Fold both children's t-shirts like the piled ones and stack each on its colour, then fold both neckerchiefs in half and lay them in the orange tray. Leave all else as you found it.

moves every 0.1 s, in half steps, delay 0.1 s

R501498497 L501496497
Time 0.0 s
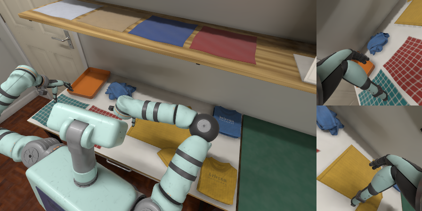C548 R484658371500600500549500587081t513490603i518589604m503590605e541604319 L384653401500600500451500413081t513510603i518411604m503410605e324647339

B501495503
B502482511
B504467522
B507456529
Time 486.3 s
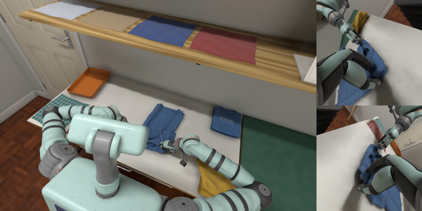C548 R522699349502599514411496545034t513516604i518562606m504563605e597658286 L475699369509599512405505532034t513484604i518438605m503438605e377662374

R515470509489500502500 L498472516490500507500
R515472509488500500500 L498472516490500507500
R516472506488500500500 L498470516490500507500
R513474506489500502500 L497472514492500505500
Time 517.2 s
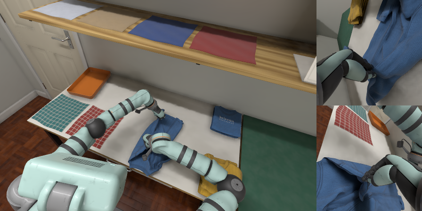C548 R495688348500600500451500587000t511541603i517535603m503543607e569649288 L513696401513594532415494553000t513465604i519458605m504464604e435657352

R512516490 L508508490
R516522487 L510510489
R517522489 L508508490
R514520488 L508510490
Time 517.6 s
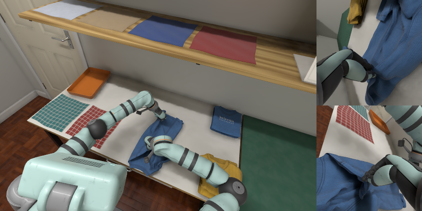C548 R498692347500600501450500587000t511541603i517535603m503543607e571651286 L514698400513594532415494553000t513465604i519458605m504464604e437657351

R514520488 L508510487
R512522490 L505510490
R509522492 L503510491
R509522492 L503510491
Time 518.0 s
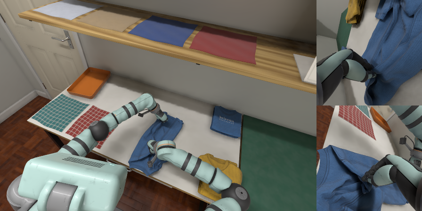C548 R501697345500600501450500587000t511541603i517535603m503543607e574655282 L517702399513594532415494553000t513465604i519458605m504464604e439658350

R509522492 L502512492
R509522492 L502512492
R509518492 L502510492
R504510495m502482489 L500504493
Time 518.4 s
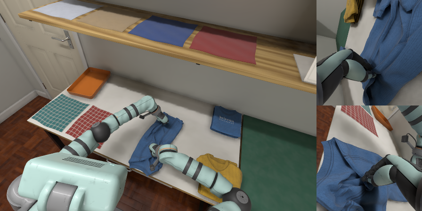C548 R504703343500600500450500587000t511541602i517535603m503543607e575658279 L518705398513594532415494553000t513465604i519458605m504464604e441659348

hold
hold
hold
hold
hold
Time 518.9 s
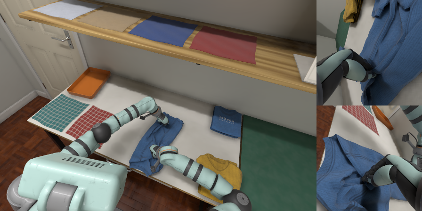C548 R504705343500600500451500587000t511541602i517535603m503543607e575659278 L519706397513594532415494553000t513465604i519458605m504464604e442660348

R499498496t507531479i497481488m502483490 L497496495t505464477i495526484m501511493
R501498494t505517490i499493495m501494494 L500496493t503478488i497514492m500501497
R501496494t502491501i501514503m501509498 L502496492t500502498i499494499m500485500
R500496493t502476502i501521502m501515499 L499496491t499517501i500482501m500480502
R500496493t503472503i501520502m501516499 L499494491t499520501i499482500m501477502
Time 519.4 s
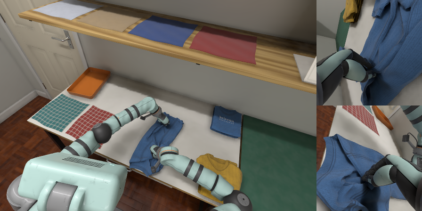C548 R505705342500600500451500587000t510542602i517539604m503546606e576659278 L520706397513594532415494553000t513464603i519456605m503460603e443659347

R501496494t503481502i500516501 L500494493t500517501i498486499
R501496494t501493500m500505500 L500496493t500507500i499495499m500494500
R501496494t500499500 L500496493t500501500i499500500
R501496494 L500494493i500501500m499501499
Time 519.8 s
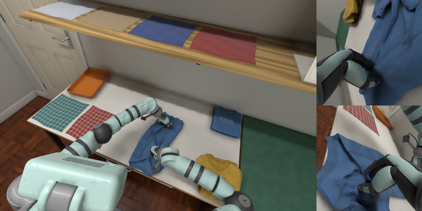C548 R505704341500600500451500587031t513517605i518560606m504561605e577659277 L521706396513594532415494553032t513483604i517438605m504438605e443659347

R502496492i500501500 L501494490i500501500m500501500
R502496489 L502496489
R503496486 L505496490
R506498487 L508494487
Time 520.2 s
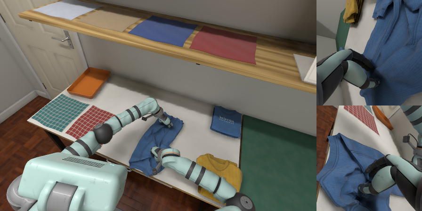C548 R506704339500600500451500587032t513517605i518561606m504562605e577658275 L522706395513594532415494553030t513482604i517439605m504439605e444659347

R507498486 L507496486
R505496485 L508496487
R504496488 L507496488
R502496492 L501496490
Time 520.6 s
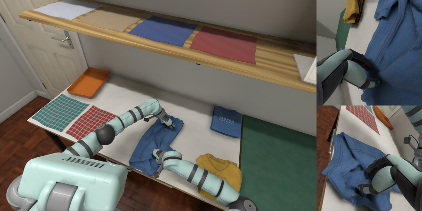C548 R508704337500600501451500587032t513517605i518561606m504562605e579658273 L525706394513594532415494553030t513482604i517439605m504439605e448658344

R499498496 L496496493
hold
hold
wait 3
L491496494
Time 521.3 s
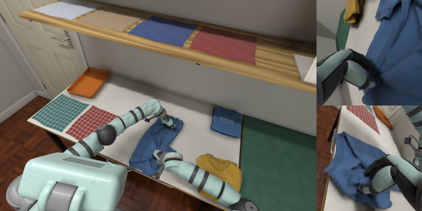C548 R508704336500600500451500587032t513517605i518561606m504562605e580658272 L526706393513594532415494553030t513482604i517439605m504439605e449657344

hold
hold
hold
R497480499 L496478493
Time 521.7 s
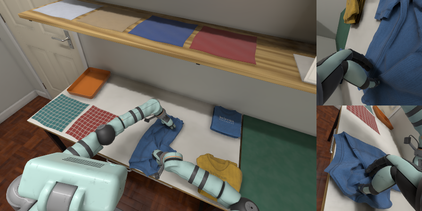C548 R508704336500600500451500587032t513517605i518561606m504562605e580658272 L525706393513594532415494553030t513482604i517439605m504439605e447658345

R497462499 L496462493
R496456498 L492456495
R502460499 L489458498
R522472507500494500500 L463464505e457494526
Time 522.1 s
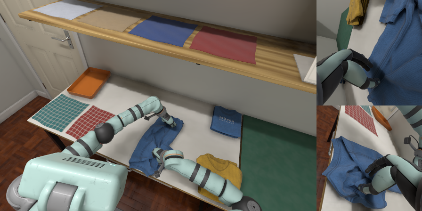C548 R508697336500600501451500587032t513517605i518561606m504562605e580652272 L525698393513594532415494553030t513482604i517439605m504439605e445656347

R539484515500488500500 L431472512e422508541
R544488519500486500500 L417478516e416512536
R546490520500486500500 L417476516
R550492518500486500500 L417476516
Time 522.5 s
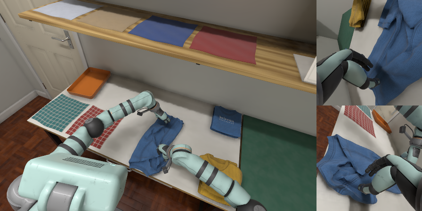C548 R516694339500600500444500583032t513517605i518561606m504562605e582650268 L514693396513594532415494553030t513482604i517439605m504439605e431657354

R549490516500486500500 L418476518
R547490517500486500500 L420476516
R543490518500486500500 L424478516
R527494511 L452484510
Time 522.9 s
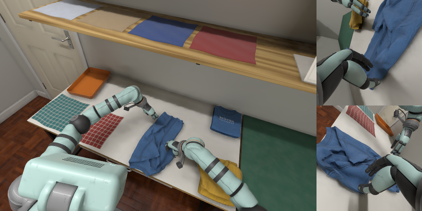C548 R527693343499600500435499576032t513517605i518561606m504562605e583650265 L496689400513594532415494553030t513482604i517439605m504439605e414658358

R508496502501498497500
hold
hold
R499498498500500500500
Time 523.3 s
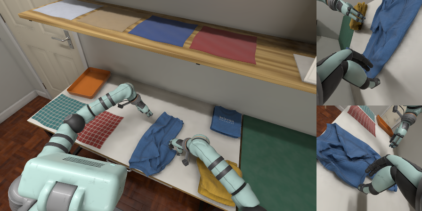C548 R531692345500600500433500574032t513517605i518561606m504562605e583650265 L490687401513594532415494553030t513482604i517439605m504439605e410657358

hold
L500498500
L501498502
hold
hold
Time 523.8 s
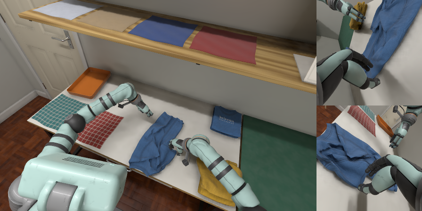C548 R531692345500600500433500574032t513517605i518561606m504562605e583650265 L491687402513594532415494553030t513482604i517439605m504439605e410657358

R497516492500488500500
R496536486500474500500
R497544485500470500500
R497542485500474500500
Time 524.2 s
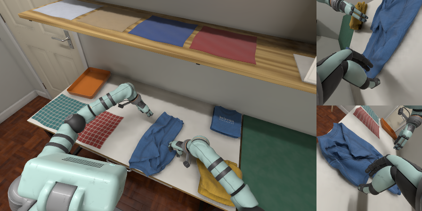C548 R530696343500600500426500567032t513517605i518561606m504562605e583653265 L491687402513594532415494553030t513482604i517439605m504439605e410657358

R498530489500484500500
R499518496
R499514498
R499514498
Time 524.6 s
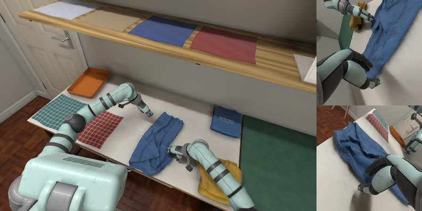C548 R530704342500600500418500557032t513517605i518561606m504562605e583658265 L491687402513594532415494553030t513482604i517439605m504439605e410657358

R499514498
R499512498
hold
hold
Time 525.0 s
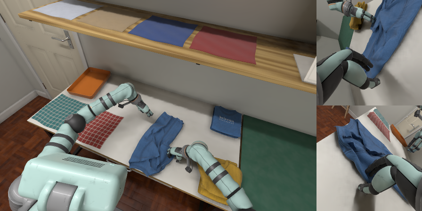C548 R530708342500600500418500557032t513517605i518561606m504562605e582660264 L491687402513594532415494553030t513482604i517439605m504439605e410657358

hold
R497498499t500506500i500494500m500495500
R496498501
R494496502t500505500i500494500m500495500
R494496502t500505500i500494500m500495500
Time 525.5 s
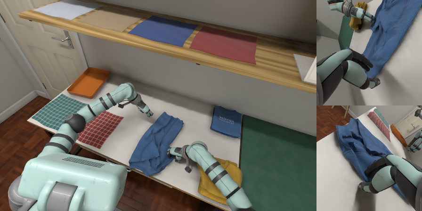C548 R530708342500600500418500557022t513522605i518556606m504557605e582660265 L491687402513594532415494553030t513482604i517439605m504439605e411657358

R496498501i500494500m500495500
R496498501t500504500i500493500m500495500
R496496501t500505500i500493500m500495500
R496496501t499505500i500493500m500495500
